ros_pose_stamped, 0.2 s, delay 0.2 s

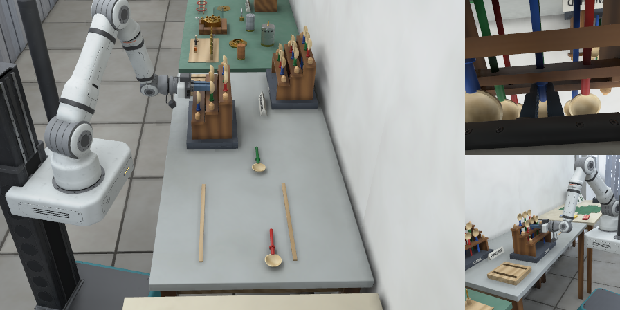R 375 485 1031, 97 25 -5, -25 97 0, 11. Base. Camera 812 -1126 1969, -17 78 -60, 98 22 0
pose: {position: {x: 0.3748, y: 0.4845, z: 1.0306}, orientation: {x: -0.091, y: 0.718, z: 0.084, w: 0.685}}
gripper: {position: 0.0107}
base: {forward: 0.0000, left: 0.0000, turn_left: 0.000}

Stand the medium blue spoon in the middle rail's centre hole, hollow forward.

pose: {position: {x: 0.3748, y: 0.4846, z: 1.0245}, orientation: {x: -0.091, y: 0.720, z: 0.085, w: 0.683}}
gripper: {position: 0.0227}
